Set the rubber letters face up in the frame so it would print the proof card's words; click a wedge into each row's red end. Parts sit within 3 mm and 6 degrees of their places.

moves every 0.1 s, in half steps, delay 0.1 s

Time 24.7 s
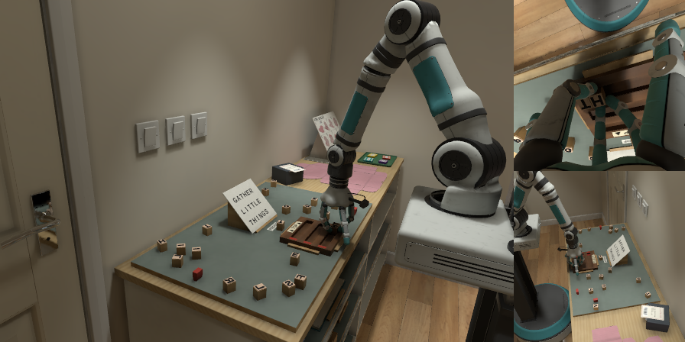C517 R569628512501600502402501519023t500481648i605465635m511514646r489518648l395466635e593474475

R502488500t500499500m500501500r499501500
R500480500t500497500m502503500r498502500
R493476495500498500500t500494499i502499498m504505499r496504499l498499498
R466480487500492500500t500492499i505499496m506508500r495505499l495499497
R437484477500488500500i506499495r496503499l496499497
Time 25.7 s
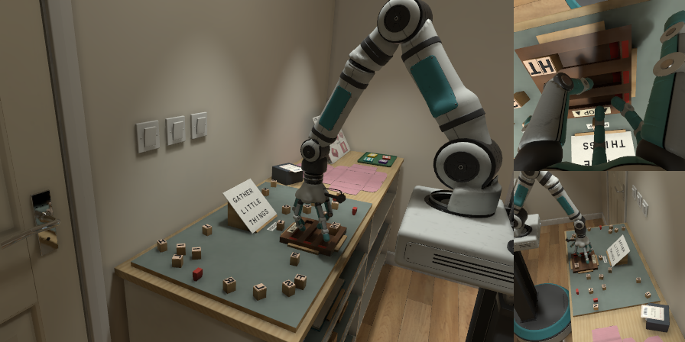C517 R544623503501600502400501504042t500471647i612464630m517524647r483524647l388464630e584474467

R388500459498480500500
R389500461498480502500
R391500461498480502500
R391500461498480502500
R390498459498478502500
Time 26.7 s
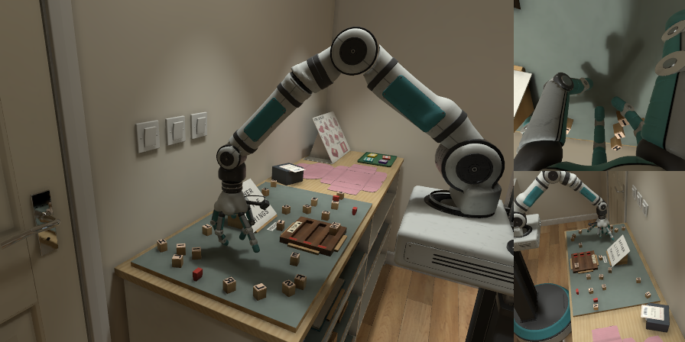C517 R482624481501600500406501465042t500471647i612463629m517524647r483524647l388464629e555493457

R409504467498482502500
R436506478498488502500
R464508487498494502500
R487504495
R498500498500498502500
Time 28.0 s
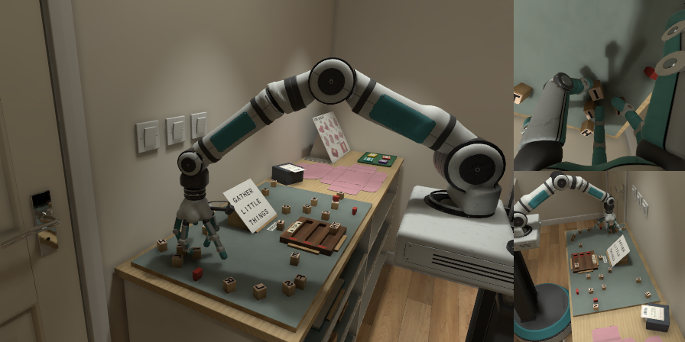C517 R460626473500600500412500452043t500471647i612463629m517524647r483524647l388464629e544508454

R502520502t500508500m496494500r504494500
R502520502t500510500m494492500r506492500
R502514502t500509500m494491500r506491500
Rm497495500r503495500
Rt500501499m497495499r500499499
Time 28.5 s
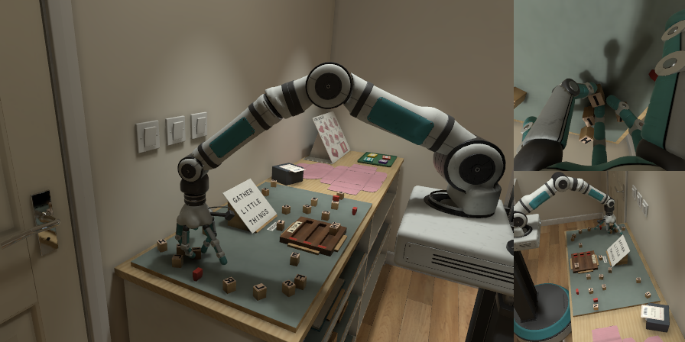C517 R460630473500600500412500452025t500480647i612463629m512517647r488518647l388464629e543510454

Rt500504498i499500501m499499499r502496498l501500501
Ri497501503l502500502
R502486502500502500500
R507474503i495502504r502496498l503501503
R531468509498506500500l504502504
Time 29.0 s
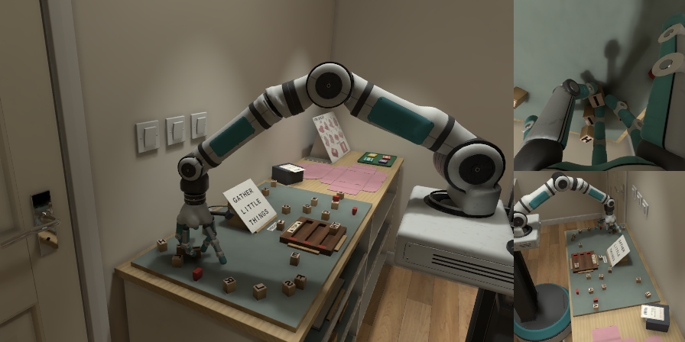C517 R460629473500600500412500453022t500481647i610464632m510514646r488518648l389464631e543510454

R559470517498510498500
R586476528500516498500i499500501l503501503
R604484534499520496500
R612490534499520494500i499500501l501500500
R613492536499520494500l498499499
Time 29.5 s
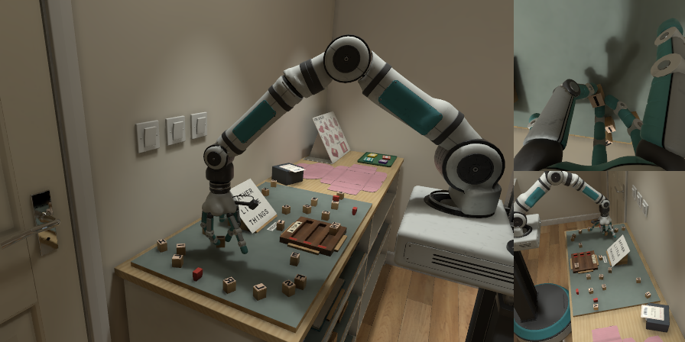C517 R477623478501600499407501463022t500481647i606465634m510514646r488518648l393465634e552496457

R613490536499522496500
R610490535499522496500
R610492535499520494500l501500500
R612492534499520494500
R612490534499522496500
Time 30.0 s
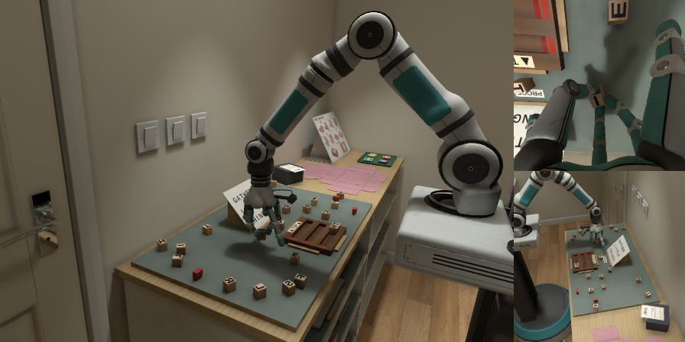C517 R510621489505600497401505484022t500481647i606466635m510514646r488518648l393465634e567483461

R613490536499522496500
R611492537499520494500
R610492535501520494500
R610492535501520494500
R610492535501520494500
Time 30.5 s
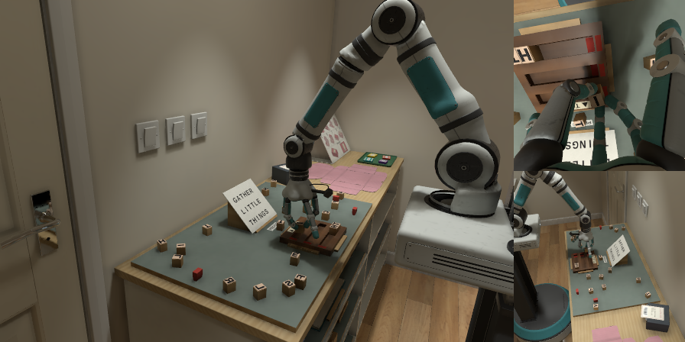C517 R541619498508600495400508504022t500481647i606466635m510514646r488518648l394465635e581475465

R604494532501520494500
R592498528501518494500
R566504520501512496500
R539508512502506498500
R518504506
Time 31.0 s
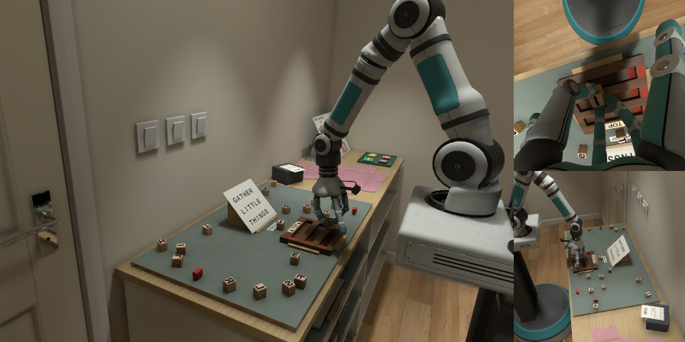C517 R564619506511599494403512519022t500481647i606466635m510514646r488518648l394465635e592471468

hold
hold
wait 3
R500500498
hold
hold
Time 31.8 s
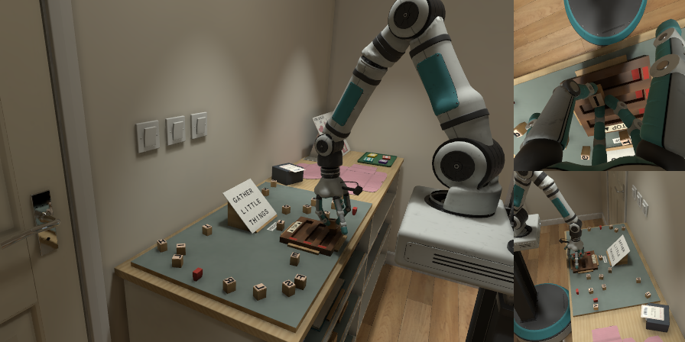C517 R565620506512599494403513519022t500481647i606466635m510514646r488518648l394465635e593471469

hold
R504516499
R506532501498498500500
R504528501
R502516502500500502500
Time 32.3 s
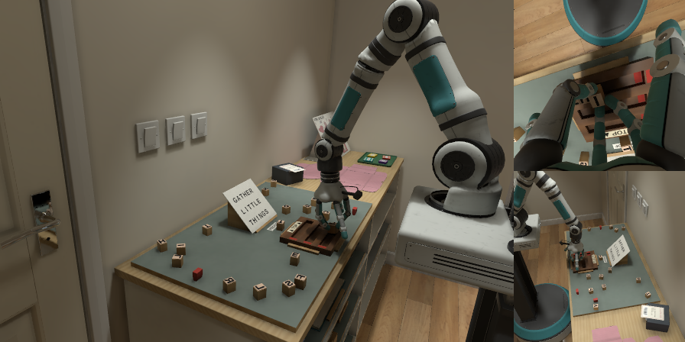C517 R565624506512599493402513518022t500481647i606466635m510514646r488518648l394465635e591473472

R500508502503500503500
R500504500503500505500
R502504500504500509500
R505508497507500513500
R507510496507500513500
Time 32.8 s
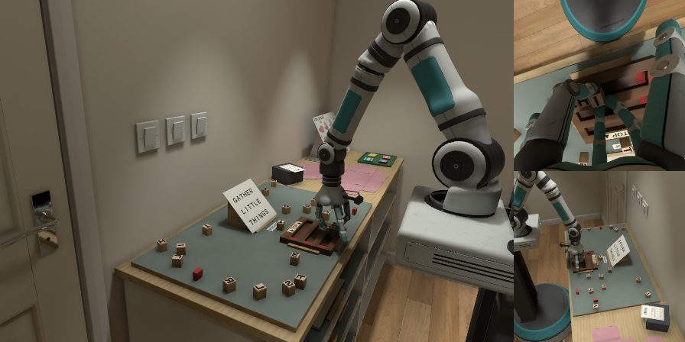C517 R565627506506600496402507518022t500481647i606466635m510514646r488518648l394465635e590474473

R508508498507500511500
R507504503
R505502503
hold
hold
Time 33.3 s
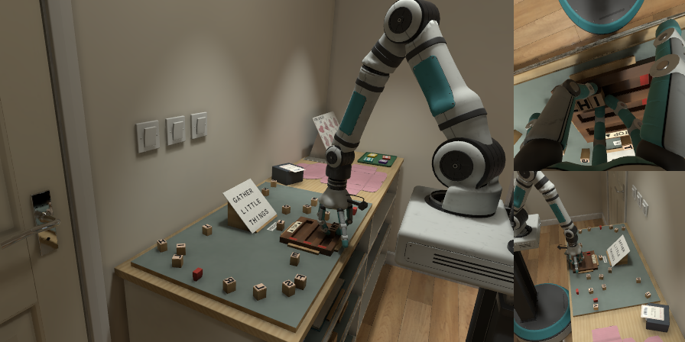C517 R566628507500600500402500519022t500481647i606466635m510514646r488518647l394465635e592473473

Rt500502499l500500501
R502502500t500501500r501499500
R502500502t500499500r500501500l501500500
R502498500m501501500r499501500l498499498
R502494500t500499500r499501500l499500499
R502486500t500499500m501502500r499501500l499500498
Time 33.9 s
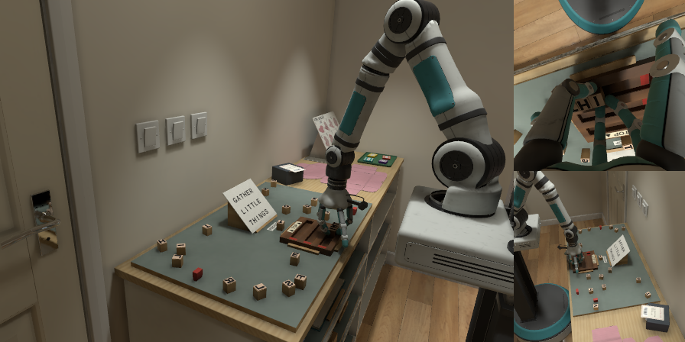C517 R566628507500600500402500519024t500480648i606466635m510514646r488519648l395465636e592473473

R502480502500502502500t500497500m502503500r498502500
R501476504500506502500t500494499i502499498m504506500r496504499l496499497
R496472519502522500500t500492499i505499496m506508500r495505499l494498495
R492472537504542499500i506498495r497503499
R487476554504564501500m503504501
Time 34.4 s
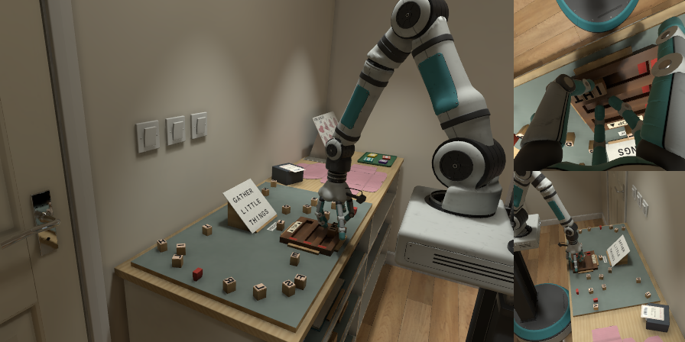C517 R565622510500600501405500530038t500473647i609465633m515521646r484523647l394465636e595471470

R484478567507580503500i503499498l496499497
R484480573507586503500
R484480573507588503500l496499497
R482480574507588505500l495499496
R480482576508588506500i502500498
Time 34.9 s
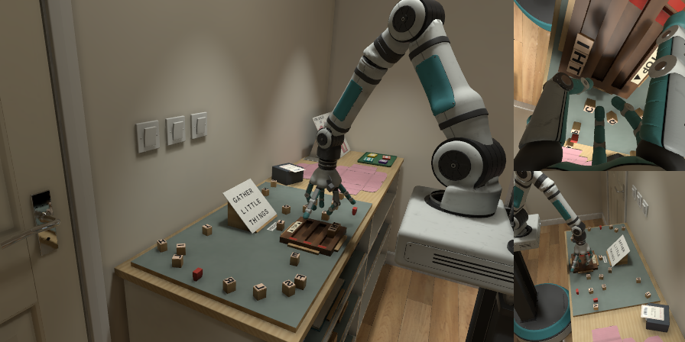C517 R561617529501600506452495588042t500471647i611464631m517524647r483524646l390464632e595472474

R474486577508590508500
R469490581508590508500
R462494584508588510500i503499497
R456498588508588510500
R451502591509588512500
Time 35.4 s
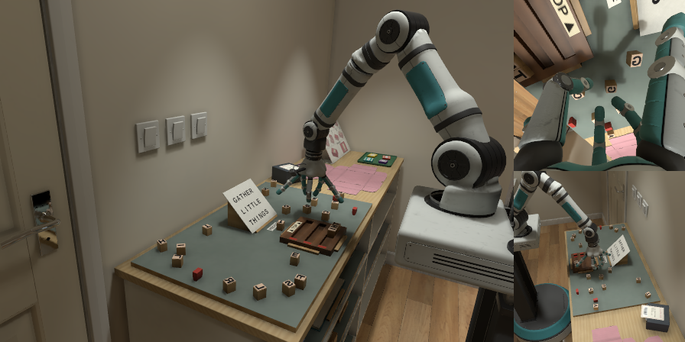C517 R553614549501599512526488596042t500471647i611464631m517524647r483524646l387464629e591479482

R445508594509586514500i502499498
R439512596509584514500
R433516595509582514500
R431518593509580514500
R433518593510578516500
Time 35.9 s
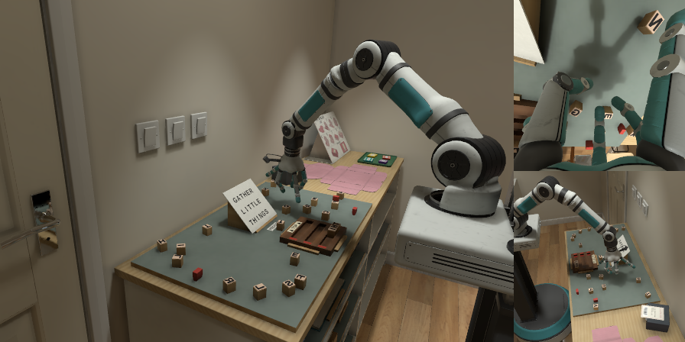C517 R535618578502598519592491539042t500471647i613463629m517524647r483524646l387464629e582495495

R440516587510572516500
R444514578510566516500
R450514569507558515500
R456514559507550513500
R465514547507540511500
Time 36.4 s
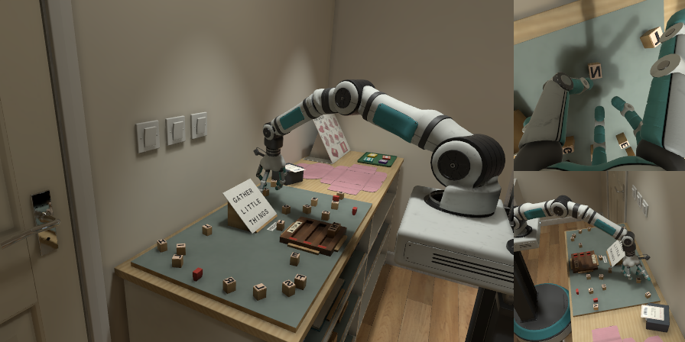C517 R519622600502597524597503477042t500471647i613463629m517524647r483524646l387464629e573521506

R478514531504526507500
R489510517503514505500
hold
hold
hold
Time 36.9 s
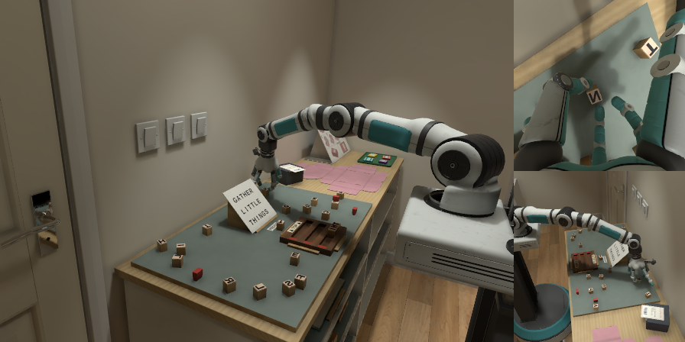C517 R515625606502597526591509461042t500471647i613463629m517524647r483524646l387464629e570538509

hold
hold
R502498498
R501498496
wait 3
R503508497t500503500m498497500r501498500
R503520495t500507500m496494500r503495500
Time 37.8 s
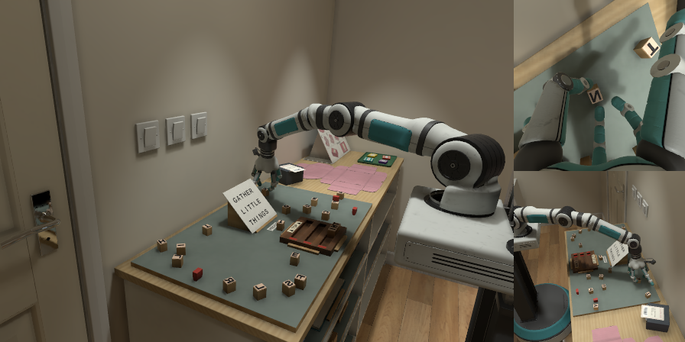C517 R515626606502597526592509461042t500471647i613463629m517524647r483524646l387464629e570537509

R503522495t500510500m494492500r505492500
R502514498t500511500m493491500r506491500
R500504500500500500500t500505500m496495499r504494500
Rt500502499m499498499r501499499
R502500498t500503498i498500502m500499499r501498498l502500502
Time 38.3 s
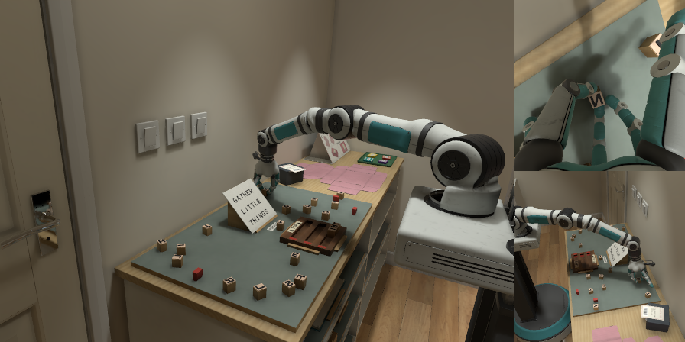C517 R515630606502597526592509461023t500480648i613463629m510514647r488517648l387464629e570540509

R502496498i497501503l503501503
R503482497i497501503
R505466493500498498500i497501502
R515454476497484495500
R527450457494468491500
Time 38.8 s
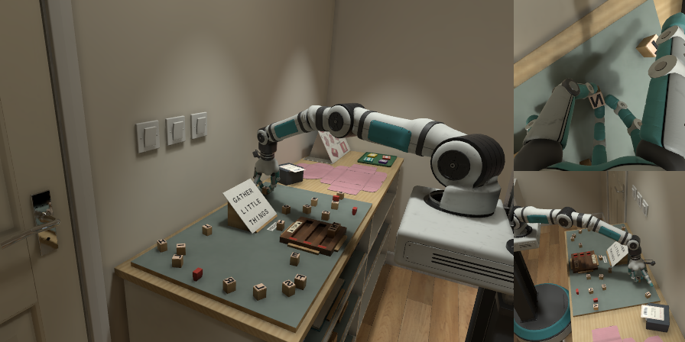C517 R515627605502597526592508461023t500481647i610464632m510514646r487518647l390465632e570537509

R541456437491452488500t500502499i497501502l501500501
R550468421486442485500
R556476412484434485500
R561478406482428485500
R564478402482424485500
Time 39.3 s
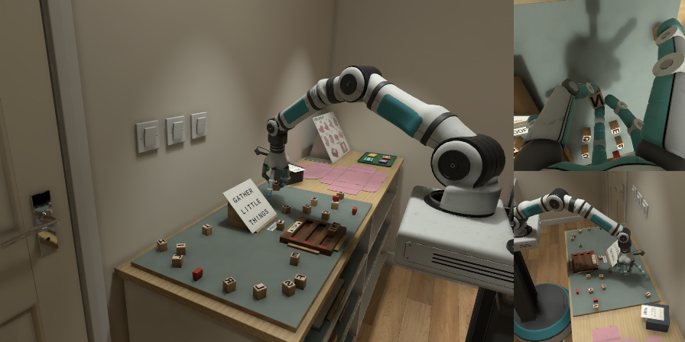C517 R526617588503598518600495507023t500481647i606465634m510514646r487518647l391465633e576509502

R566476399480422486500
R565478397479420488500
R563480398479418490500
R557484399478416493500
R551488400476412493500
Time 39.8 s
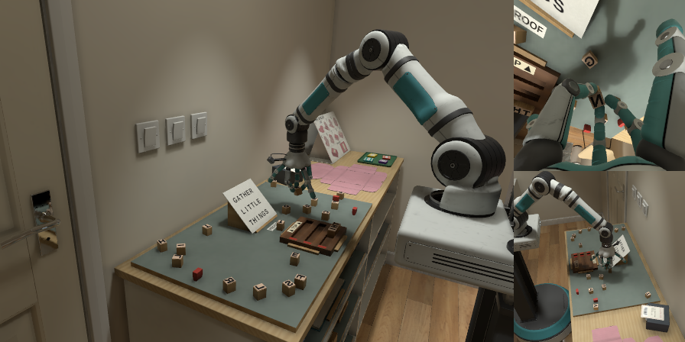C517 R543612560506600505567492573023t500481647i606466635m510514646r487518647l391465633e585487490

R544494404475412497500
R539500407475412499500
R531504411476412503500
R526508414475412506500
R521512419473414508500
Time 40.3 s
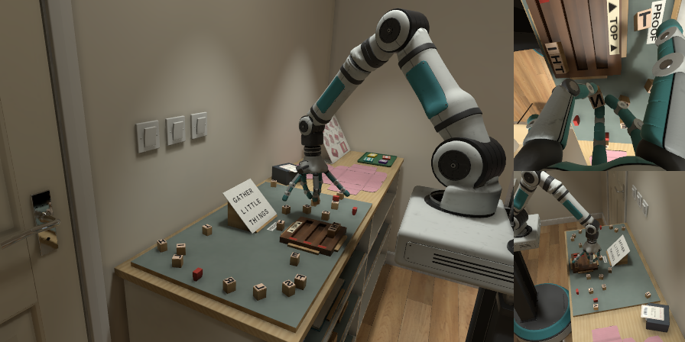C517 R555611534509599491491510599023t500481647i606466635m510514646r487518647l391465633e591478480

R517516420474414510500
R515516421472414514500
R517516420473416516500
R517516429475424516500
R513516438477432515500
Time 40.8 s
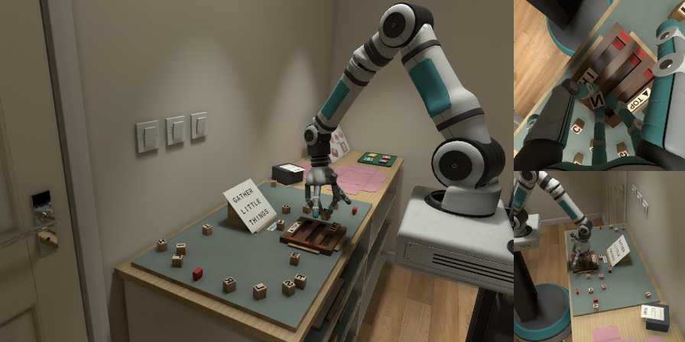C517 R559615514512597477426524563023t500481647i606466635m510514646r487518647l391465633e591475476

R508516455483450514500
R506516472490472508500
R505510487495486503500
hold
Rr502496498
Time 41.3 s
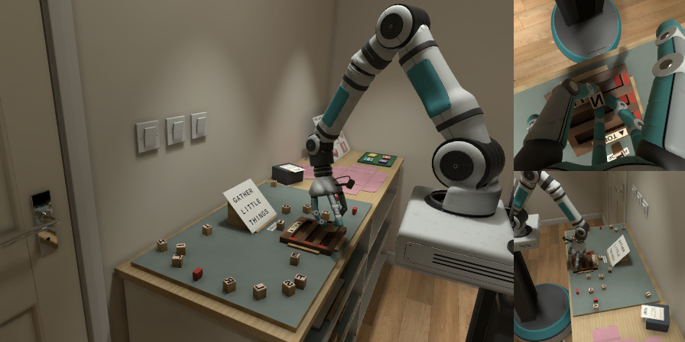C517 R562619501515594468404521518023t500481647i606466635m510514646r487518647l391465633e588476476

hold
hold
hold
R500500502
hold
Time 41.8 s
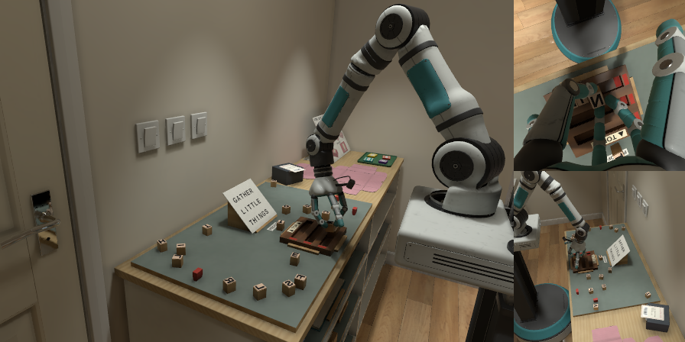C517 R562619501515594468404521518023t500481647i606466635m510514646r487518647l391465633e588476476

hold
hold
R504514501502500502500
R507528503504498501500
R506528501
R502518502
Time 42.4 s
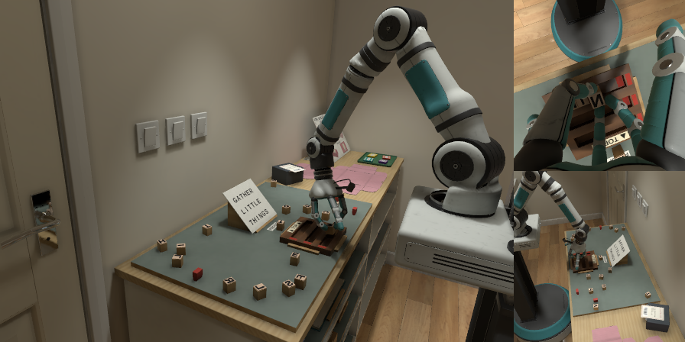C517 R562623502515594470404521518023t500481647i606466635m510514646r487518647l391465633e587478478

R500508502502500502500
R500502500503500505500
R502504498504500509500
R505508497507500513500
R508508498507500513500
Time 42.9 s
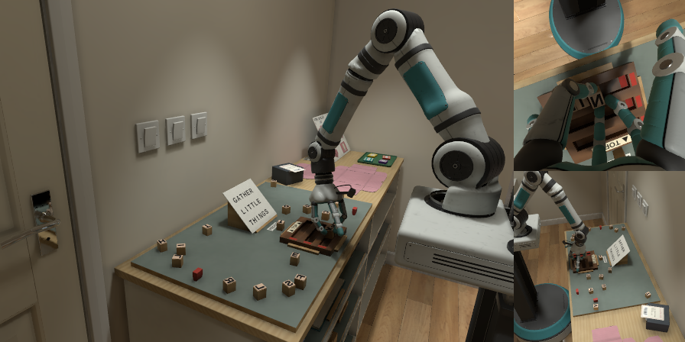C517 R562626502512595472403517518023t500481647i606466635m510514646r487518647l391465633e587479479

R508506500507500511500
R507504503
R505502505
hold
hold
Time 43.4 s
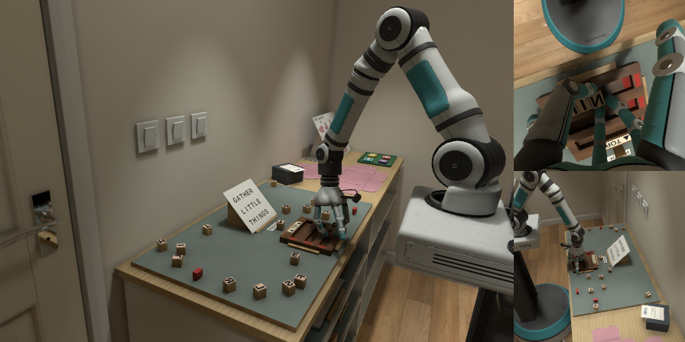C517 R563628502505597476402509518022t500481647i606466635m510514646r489518646l391465633e589477479

Rr499496499
hold
Rt500502499r499497499
R504502499t500501500r500499500
Rt500499500r500501500
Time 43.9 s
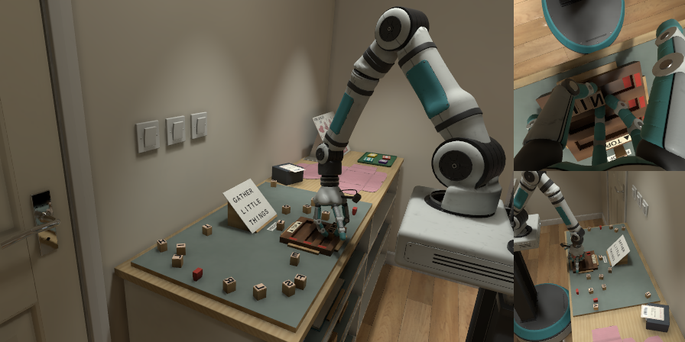C517 R563628502505597476402509518023t500480647i606466635m511513646r488518646l391465633e589477479

R502500500m501501500
R502498500r499501500
R502492500t500499500m501502500r498502501
R502488500t500497500m502503500r497504501
R502482500500500502500t500493499i502499498m505507500r495506500l499500499
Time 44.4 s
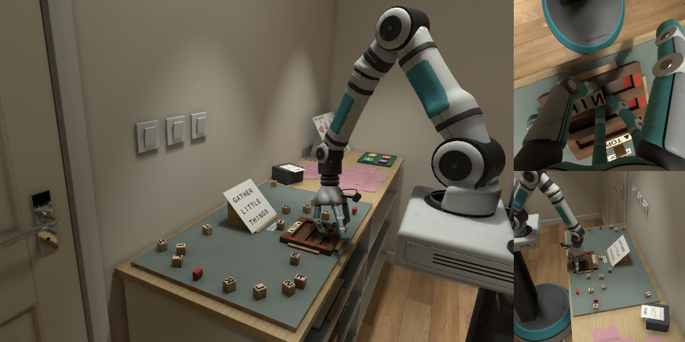C517 R563627503505597476402509518025t500479647i606466635m511514646r488519646l391465633e590477479

R501478504500498502500t500493499i504499497m505508500r495505500l498499498
R492478518503488503500i505499497l497499497
R480484537504474507500t500498500i504499497r499500500
R468490560507460511500i503499498
R460496579507448513500l496499496
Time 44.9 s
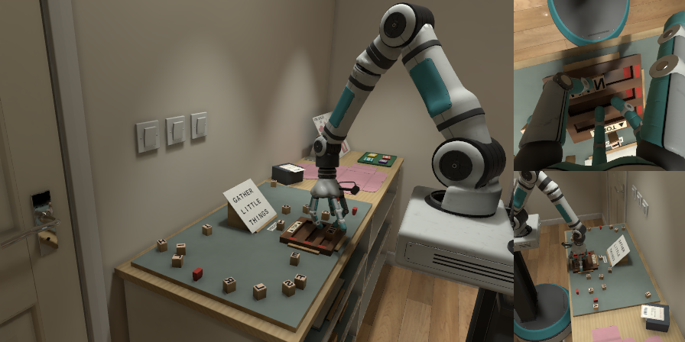C517 R560622508503598479400505505042t500471646i611464631m517523646r483524646l391465633e591476477

R452500589509440512500i503499497
R451502593511436512500
R449502593513436511500
R449500593513436511500
R449500593512436510500
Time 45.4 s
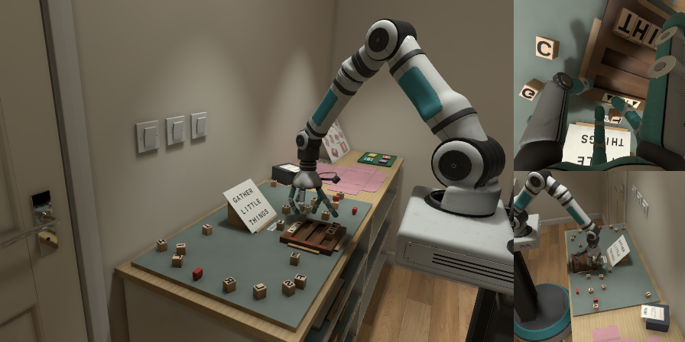C517 R546623534502599489414496449042t500471647i611464631m517523646r483524646l390465632e586483485

R453502591512438508500
R458504579512446506500
R467506565509456504500
R479508542507470503500
R489508523504484501500
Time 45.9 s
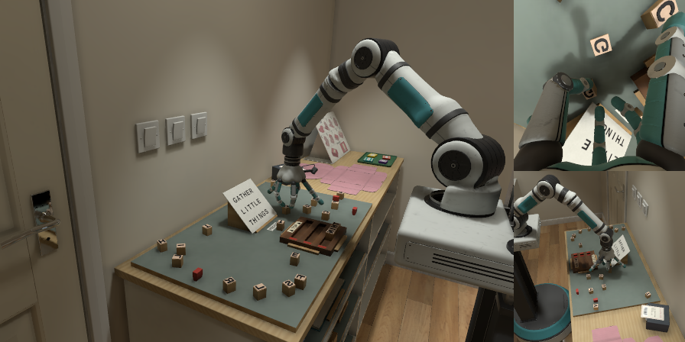C517 R535624555500600498449498414042t500471647i611464631m517523646r483524646l390465632e580494493

R495504507502492502500
R498500500502498502500
hold
hold
R502510500t500502500i502499498m499499500r500499500
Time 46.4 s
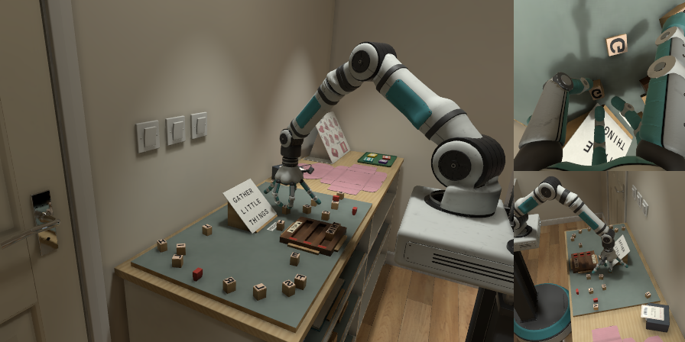C517 R534626557500600500454500411042t500471647i611464631m517523646r483524646l390465632e579496495

R502522500t500505500m497496500r502496500
R502522498t500508500m495494500r504493500
R502514498t500510500m494492500r506491500
R502506498t500508500m494492500r507491500
Rt500502499i499500500m499498499r501499499l498499498
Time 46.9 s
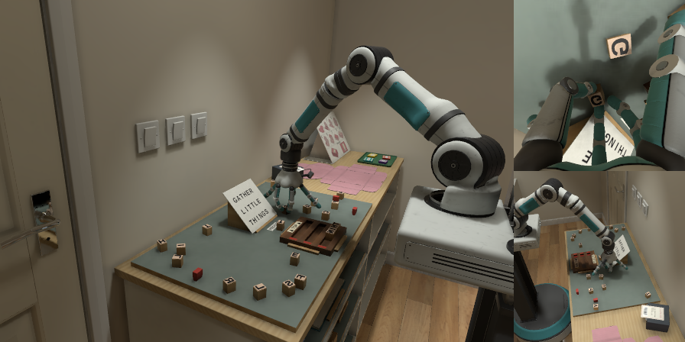C517 R534630557500600500454500411025t500480647i612463630m512517647r487517647l390465632e578499496

Ri498501502r500499498l499499499
R502498500i498501502
R502486500t500504499m499499500r502497499l500500499
R503474495500502500500m499499500l501500500
R511470477500514498500
